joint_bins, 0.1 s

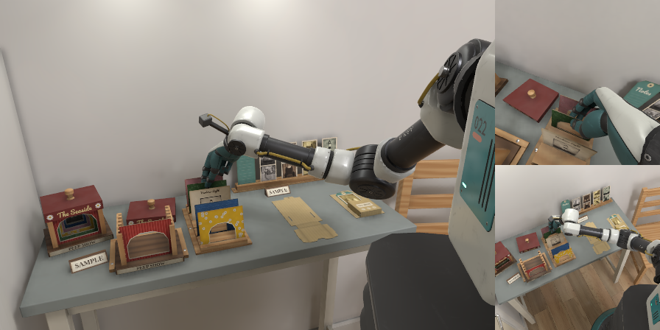R joints 17 42 88 24 -70 71, 529 -525 95, 32 28 -91, 47 -88 -10, 0, tips 15 41 124, 24 53 125, 6 53 125, -10 41 64, -21 40 58. Torso joints 364. Base. Camera 235 369 526, 18 -91 -38, -98 -19 -2

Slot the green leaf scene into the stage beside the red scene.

129 130 130 130 126 128 0 128 128 128 128 127 128 128 128 128 128 128 127 129 128 127 128 128 128 128
